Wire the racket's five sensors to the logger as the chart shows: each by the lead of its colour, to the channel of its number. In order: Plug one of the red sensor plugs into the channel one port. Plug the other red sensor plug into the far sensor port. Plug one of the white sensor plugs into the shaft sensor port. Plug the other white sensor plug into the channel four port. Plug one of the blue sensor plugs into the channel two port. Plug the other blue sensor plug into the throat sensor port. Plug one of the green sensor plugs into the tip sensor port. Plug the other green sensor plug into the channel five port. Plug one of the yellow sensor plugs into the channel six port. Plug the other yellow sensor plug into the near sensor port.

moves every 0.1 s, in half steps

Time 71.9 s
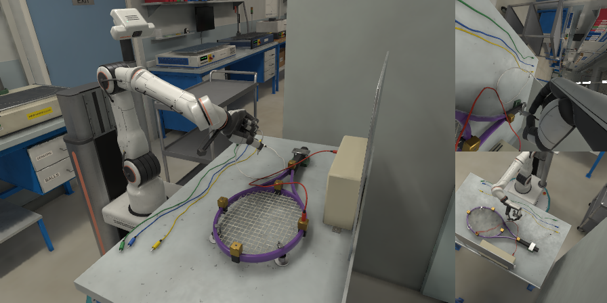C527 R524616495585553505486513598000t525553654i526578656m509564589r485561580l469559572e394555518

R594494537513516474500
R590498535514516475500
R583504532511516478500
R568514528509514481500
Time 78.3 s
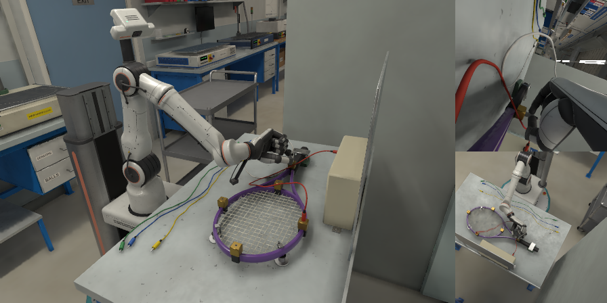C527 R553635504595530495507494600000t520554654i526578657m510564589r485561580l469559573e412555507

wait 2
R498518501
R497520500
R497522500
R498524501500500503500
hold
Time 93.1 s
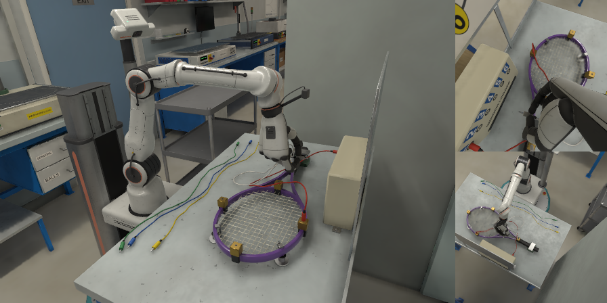C527 R551622477556571543467567433000t525552654i527577656m509564589r486561579l469560572e423556505

hold
R498498501500502500500
R498498501i501494497
hold
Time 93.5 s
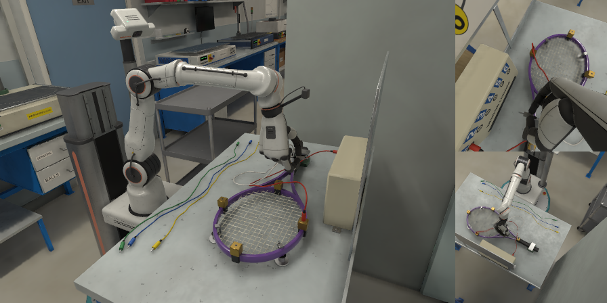C527 R551622477556571543466567434000t524552655i526577657m509564588r486561579l469560572e423556505

hold
R502500496
R508504494
R518512490501502502500
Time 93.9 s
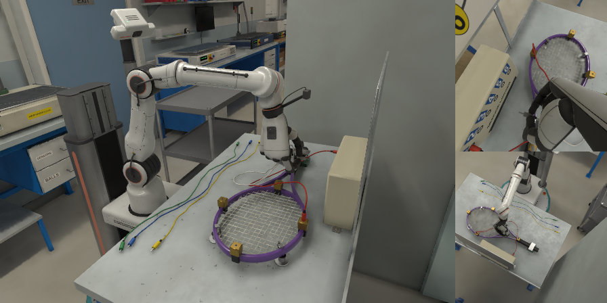C527 R552623477556571543466567434000t524552655i526577657m509564588r486561579l469560572e424557505

R524514486
R529516482502502503500t501506497m500500501
R529512482
R527508483501502502500
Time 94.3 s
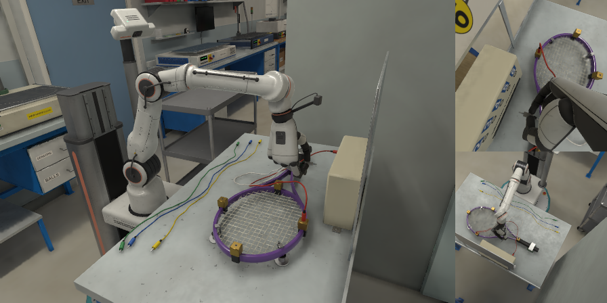C527 R559627473555572543464567435000t524552655i526577657m509564589r486561579l469560572e432559502

R527504486t501507497i501493496
R525504487t501506498i501494497
R521502488t501507497i501493497
R516498489t501506497i501494497
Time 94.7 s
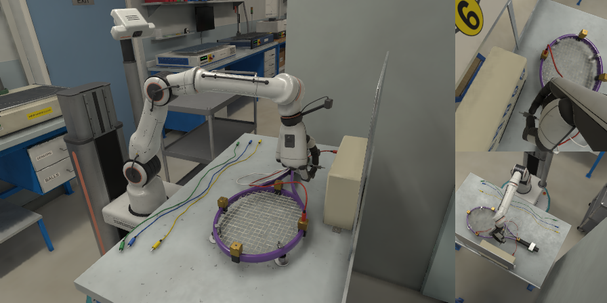C527 R564628470555572543463567435000t524552655i526577657m509564589r486561579l469560572e439562500

R513498491i501495497
R510498493
R508498494500502497500t501506498
R505496497
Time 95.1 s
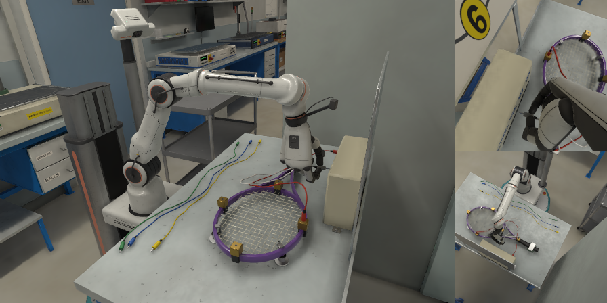C527 R567628469555572543463567436000t524552655i526577657m509564589r486561579l469560572e442564498

R503498498
hold
hold
hold
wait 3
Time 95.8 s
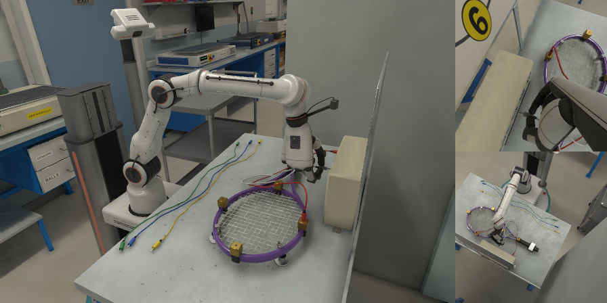C527 R568628468556571542463567436000t524552655i526578657m509564589r486561579l469560572e442564498

R500498497501502502500
R504498495501506502500
R505498497500506503500
R505496497501504502500
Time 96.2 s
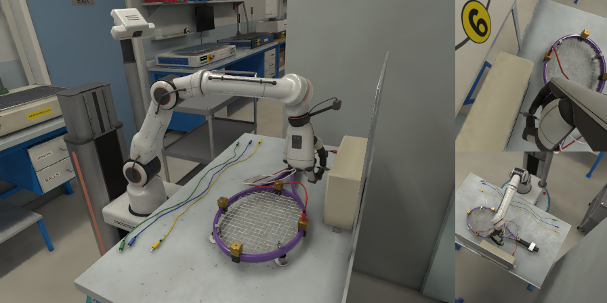C527 R569628467556572541460567437000t524552655i526578657m509564589r486561579l469560572e444565498

R505496497
R505500497500502500500t500506497i501494497
R503498498
hold
